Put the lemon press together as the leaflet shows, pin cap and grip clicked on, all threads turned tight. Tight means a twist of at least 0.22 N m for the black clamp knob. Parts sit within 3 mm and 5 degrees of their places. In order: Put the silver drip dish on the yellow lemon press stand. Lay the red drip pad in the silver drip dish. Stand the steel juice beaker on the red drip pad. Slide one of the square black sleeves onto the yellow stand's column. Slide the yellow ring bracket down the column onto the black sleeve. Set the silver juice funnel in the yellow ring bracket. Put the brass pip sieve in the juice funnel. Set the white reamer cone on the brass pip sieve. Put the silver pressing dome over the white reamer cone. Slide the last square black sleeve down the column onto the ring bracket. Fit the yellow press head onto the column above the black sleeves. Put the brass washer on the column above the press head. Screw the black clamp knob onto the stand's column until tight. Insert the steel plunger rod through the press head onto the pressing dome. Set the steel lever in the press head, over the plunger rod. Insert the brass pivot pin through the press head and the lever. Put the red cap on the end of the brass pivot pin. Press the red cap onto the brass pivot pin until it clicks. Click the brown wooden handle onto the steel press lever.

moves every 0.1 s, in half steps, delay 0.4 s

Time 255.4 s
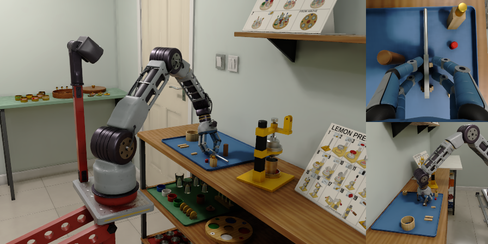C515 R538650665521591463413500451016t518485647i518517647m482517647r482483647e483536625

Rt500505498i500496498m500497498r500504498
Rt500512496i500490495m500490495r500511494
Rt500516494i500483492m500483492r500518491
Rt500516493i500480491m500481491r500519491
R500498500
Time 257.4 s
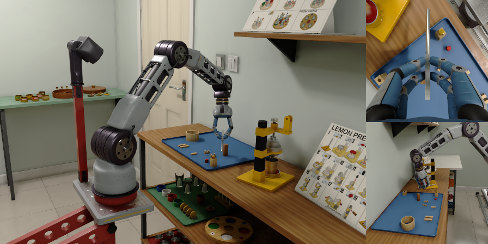C515 R551626655501596472402506516004t518492647i518512646m482510646r482491646e489528611

R550444451509566508500
R550446451507568510500
R548446452508568512500t500514494i500479490m500481491
R548446452507566515500
R549446449507566515500
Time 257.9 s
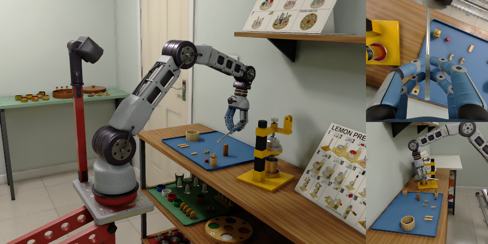C515 R563613644484598487427498569004t518492647i518512646m482510646r482491646e497528601

R549448447505566517500
R546446446505566517500
R547446448504566520500
R546448446502566520500
R546456444498564520500
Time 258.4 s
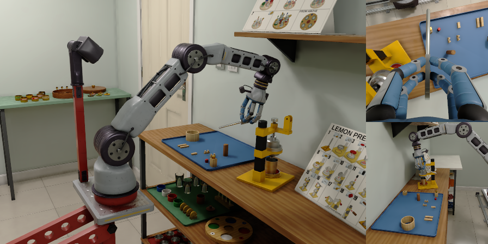C515 R575599632471596506478487597004t518492647i518512646m482510646r482490646e507530591

R541464444493564519500
R539476444486562517500
R532488448483554513500
R525496459483544507500
R517498472489528503500
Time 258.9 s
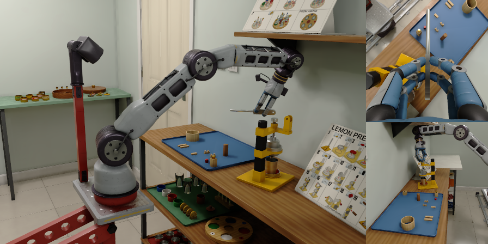C515 R586587619466590526536487592004t518492647i518512646m482510646r482490646e516535580

R509498487494514502500
hold
hold
R503504495500498500500
R506506492
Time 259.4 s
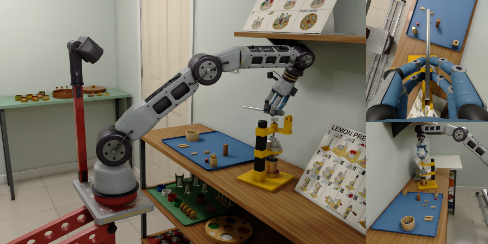C515 R593584609469591529569501573004t518492647i518512646m482510646r482490646e520538574

R505506494500498500500
hold
hold
hold
hold
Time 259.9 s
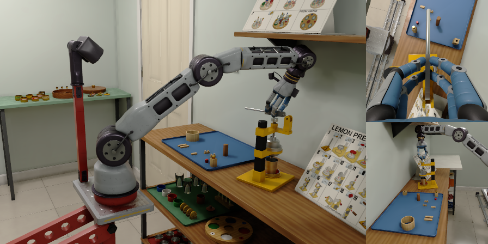C515 R594585608469591528569501572004t518492647i518512646m482510646r482490646e521539573

R502498499
hold
Ri500479489r500517492
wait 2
R511506488502500501500
R521514479
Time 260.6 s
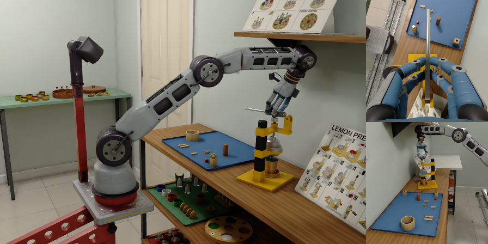C515 R594585608468591528569501573004t518492647i518512646m482510646r482490646e521540573

R523516478502500501500
R513510488
hold
hold
hold
hold
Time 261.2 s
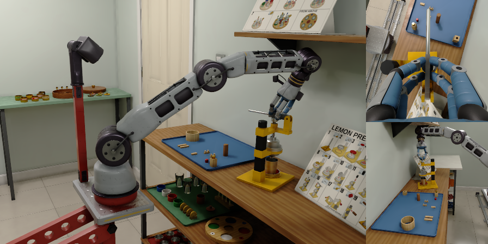C515 R597588605468590529568501573004t518492647i518512646m482510646r482490646e525543572

hold
Rt500509496i500487495m500488495r500510496
Rt500502499i500498499m500498499r500502499
Rt500499500i500501500m500501500r500499500
hold
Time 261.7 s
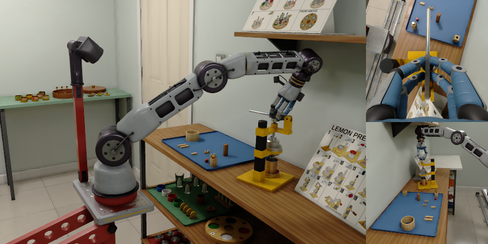C515 R598588604468590530568501573004t518492647i518512646m482510646r482490646e525544571

Rt500499500
Ri500501500m500501500r500499500
R498498499t500496500i500504500m500504500r500496500
R495492497t500491499i500508500m500508500r500492500
R493484496t500493499i500505500m500506500r500494500
R492482494i500502500m500502500r500498500
R494486495i500499500m500499500
